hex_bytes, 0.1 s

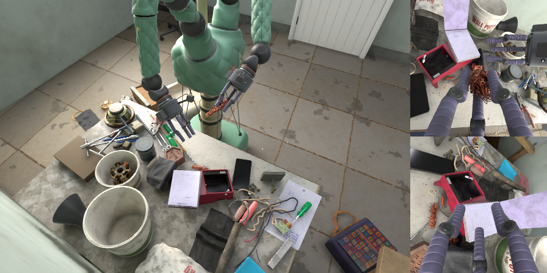R -95 766 634, 53 62 -58, 24 -77 -60, 41. L 37 686 705, -61 54 -58, -72 -68 13, 27. Camera 1023, -3 77 63, 100 4 0

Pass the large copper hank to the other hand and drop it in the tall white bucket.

77F81F80880073788D98181A85C81282580F85EFF3
